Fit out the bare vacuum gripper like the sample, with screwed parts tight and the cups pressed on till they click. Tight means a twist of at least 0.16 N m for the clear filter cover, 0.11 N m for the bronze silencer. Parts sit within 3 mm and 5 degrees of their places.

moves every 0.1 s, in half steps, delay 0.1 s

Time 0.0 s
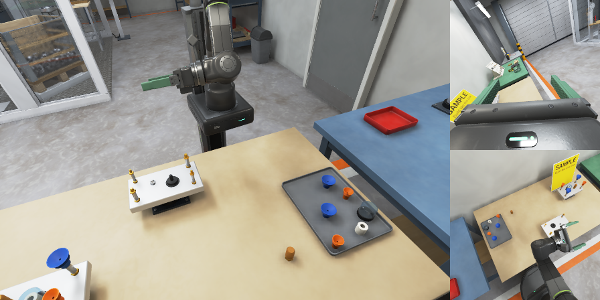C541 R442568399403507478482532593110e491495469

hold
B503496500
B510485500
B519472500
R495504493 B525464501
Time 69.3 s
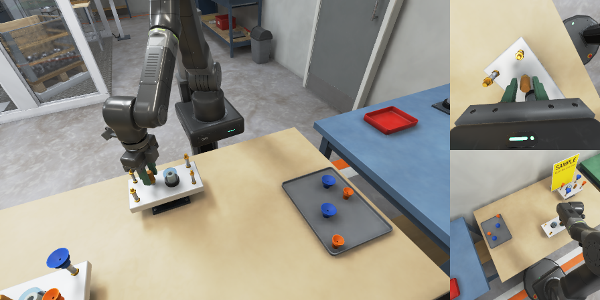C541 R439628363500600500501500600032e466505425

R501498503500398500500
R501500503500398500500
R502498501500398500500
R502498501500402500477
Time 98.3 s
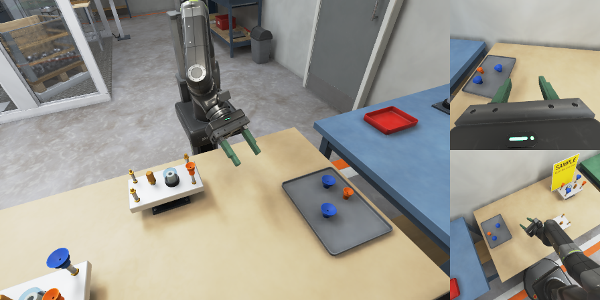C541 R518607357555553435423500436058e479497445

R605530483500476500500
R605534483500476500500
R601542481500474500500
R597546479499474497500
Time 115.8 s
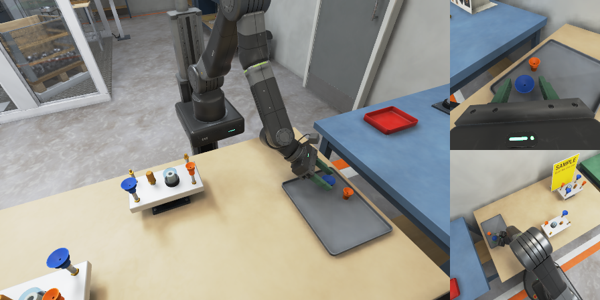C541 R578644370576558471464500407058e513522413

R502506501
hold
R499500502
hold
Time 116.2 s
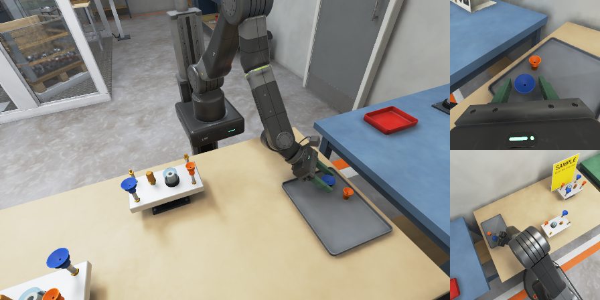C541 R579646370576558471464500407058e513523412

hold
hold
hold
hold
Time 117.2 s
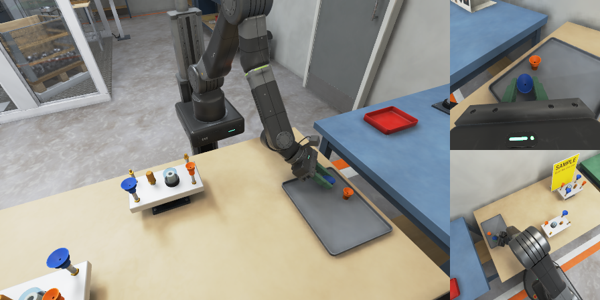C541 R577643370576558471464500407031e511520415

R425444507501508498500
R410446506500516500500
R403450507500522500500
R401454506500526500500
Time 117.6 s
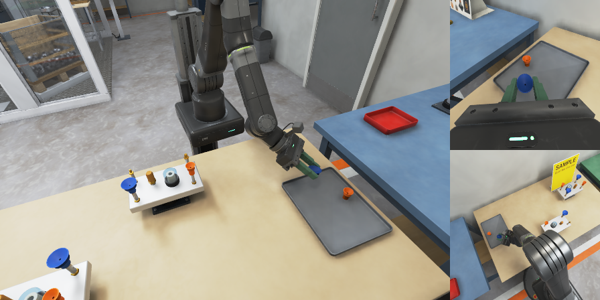C541 R560632371573557464456500410031e497509424

R399458506500528500500
R398460507500526500500
R395462508500526500500
R394464507500528500500
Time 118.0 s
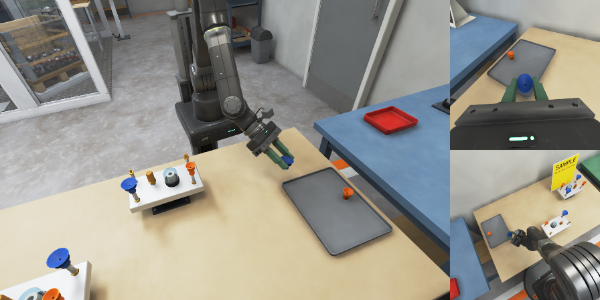C541 R538623373565557450439500421031e485500436

R394466506499528502500
R394466507499526502500
R394468507500526500500
R394470507500528500500
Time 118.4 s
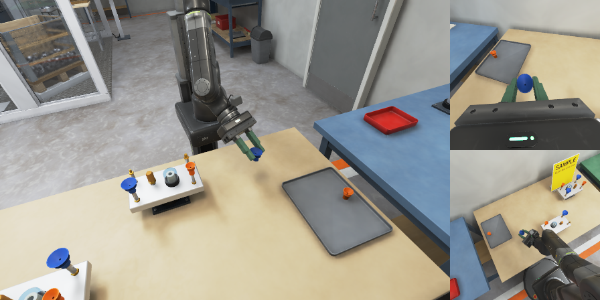C541 R514615374554557438424500435031e476495451

R394470507500528500500
R392472506500528500500
R390474506499528502500
R391476508501526503500
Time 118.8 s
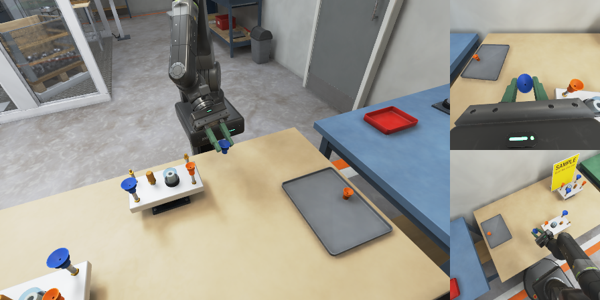C541 R490609376540557428412501452031e472492464

R393482509502524501500
R405494506500518500500
R422508504499510502500
R454518502
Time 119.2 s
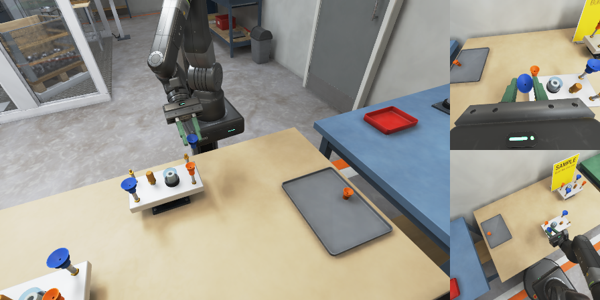C541 R469606378529557423406501465031e470492467

R487520500
R500516500
R502512501500502500500
R502508501500502500506
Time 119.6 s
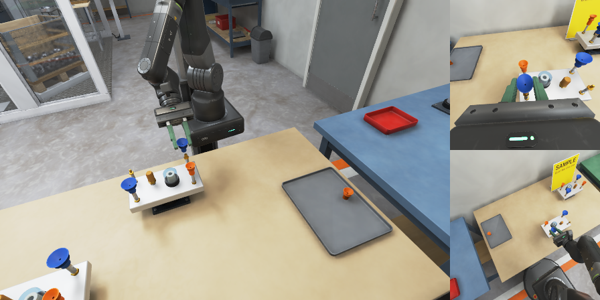C541 R465610378528557423406500466033e467493462

hold
hold
R500500500500500500490
R500500500500500500490
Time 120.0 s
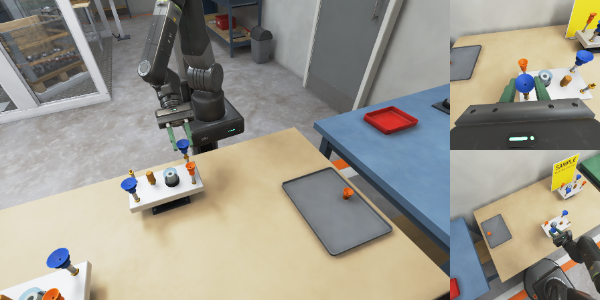C541 R465611378527557423406500467037e467493462

R502500501500500500490
hold
hold
hold
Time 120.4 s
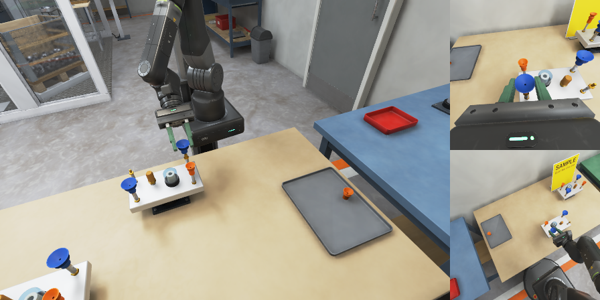C541 R465611378527557423406500467039e467493462

hold
hold
hold
R503500499
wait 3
R503504504
R502510505
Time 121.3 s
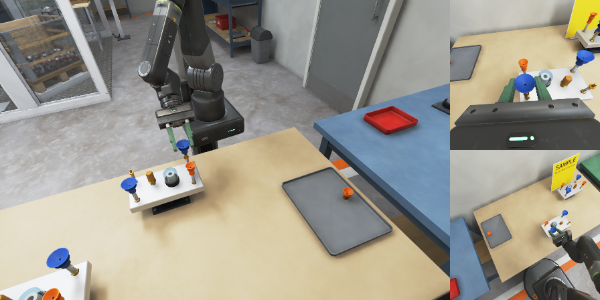C541 R465611378527557423406500467039e466493461

R500514504
R501514503
R502510501
R502508501
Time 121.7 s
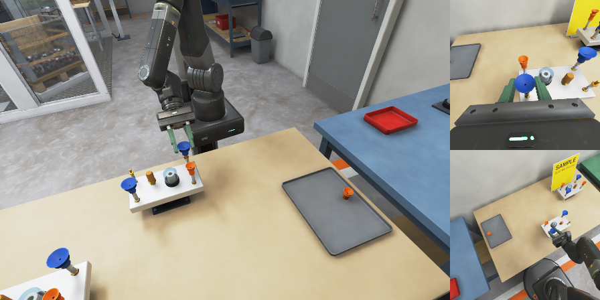C541 R465614378527557423406500467039e464494458

hold
hold
hold
R500502500
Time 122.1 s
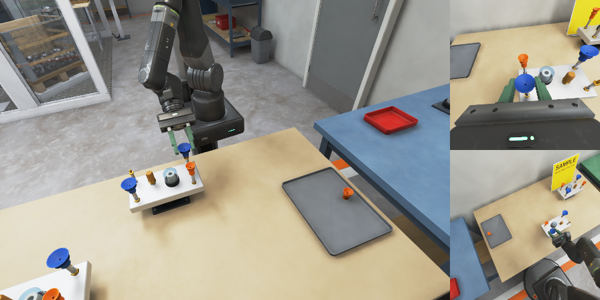C541 R465615378527557423406500467039e464494457

R500504500
R502506501
R502506501
R502506501
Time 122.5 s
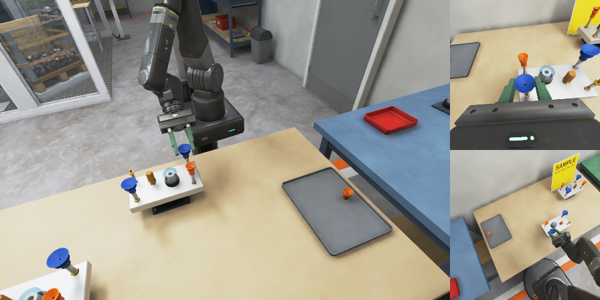C541 R465616378527557423406500467039e463494455

R501508503
R501508503
R502512501
R502516501
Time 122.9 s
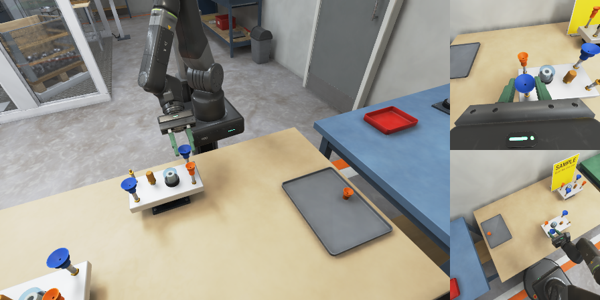C541 R465617378528556422406500467039e461495453

R502520501
R502520501
hold
hold
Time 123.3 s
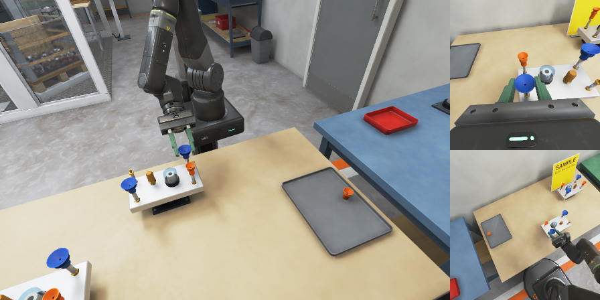C541 R465617378528555421406500467039e461495452

R502510501
R501502503
R501498503
hold
R501496503
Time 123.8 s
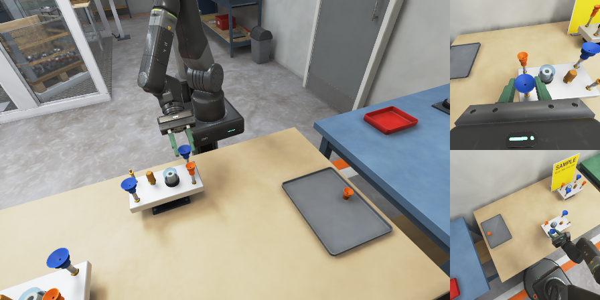C541 R465617378528557423406501467039e462495454

hold
hold
R501498503501500503518
hold
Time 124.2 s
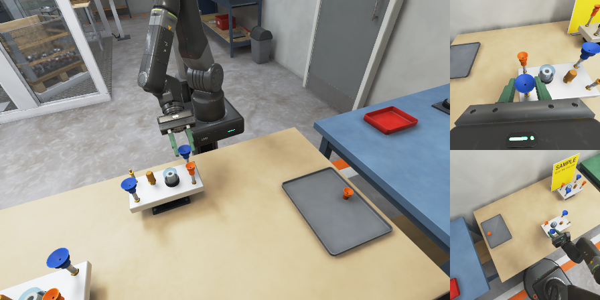C541 R465617378528557423406501467039e462495454

R501500503
hold
hold
hold
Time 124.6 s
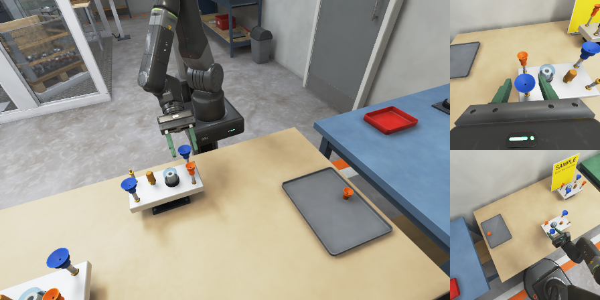C541 R465617378528557423406501467057e462495454

R502500501
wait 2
R501488503
R504474506
R516456508
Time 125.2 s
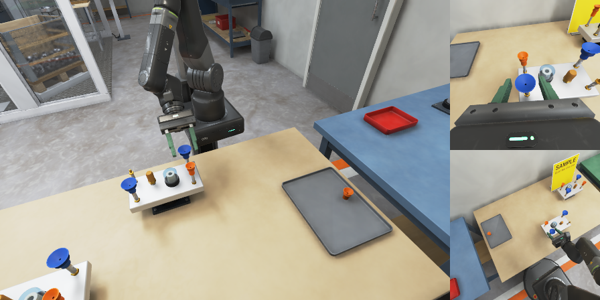C541 R465615379527558423406500467057e465494458

R532444507500498500500
R556448503500494500500
R575462497498490499494
R591478492498484499500
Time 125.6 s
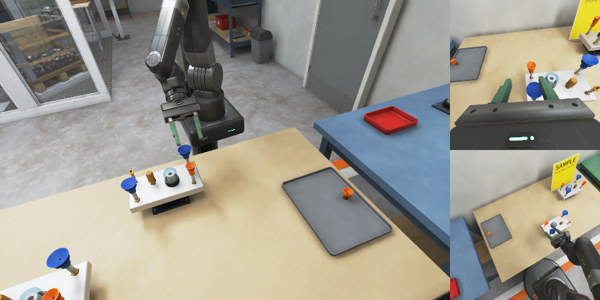C541 R472606380529558424406500465057e472492472

R602490488498478499488
R607500486498476499500
R608508485498476499486
R606514484498474499500
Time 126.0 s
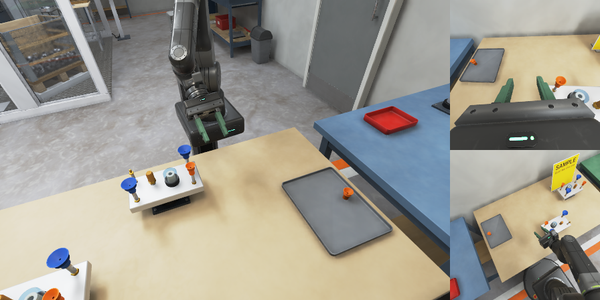C541 R497603377541556429413500450043e474492470

R606516484498474499500
R606520484499474497500
R605524483499474497500
R603526482498474499500
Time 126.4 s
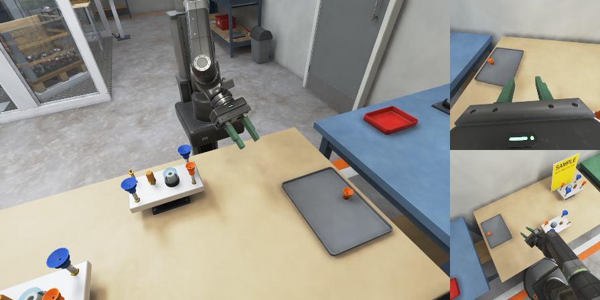C541 R520607373554556437424500435043e479494456

R602528484498474499500
R602530484499474497500
R602530484499474497500
R600532483499474497500
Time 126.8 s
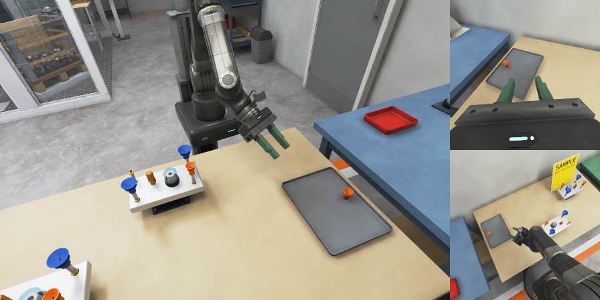C541 R543613369566555448438500421043e488499440

R598534482499474497500
R597536481499474497500
R596536483498474499500
R591538483498478499500
